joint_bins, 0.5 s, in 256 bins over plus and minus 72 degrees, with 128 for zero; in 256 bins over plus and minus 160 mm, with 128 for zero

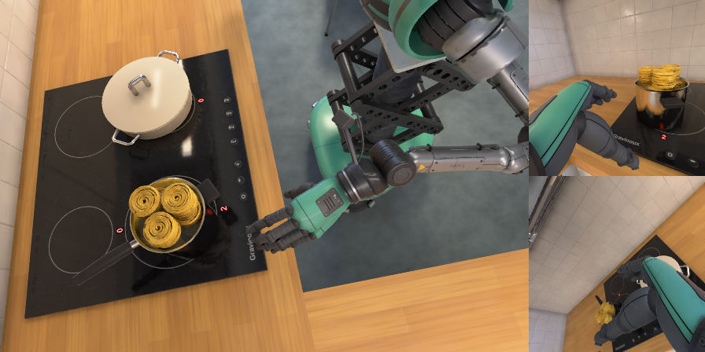R joints 109 25 -53 117 -126 85 -26, 450 88 1330, 37 91 -16, 87 -40 -28, 96, tips 15 -12 123, 21 106 124, 4 106 125, -13 107 122, -28 104 102. L joints -48 47 65 134 44 -36 65, 439 475 1025, 69 -19 -70, -63 -62 -46, 96, tips 15 12 123, 21 -105 125, 4 -106 126, -13 -107 122, -27 -102 104. Torso joints 217. Camera 413 650 1619, 4 -38 -92, -98 18 -12

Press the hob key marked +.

done
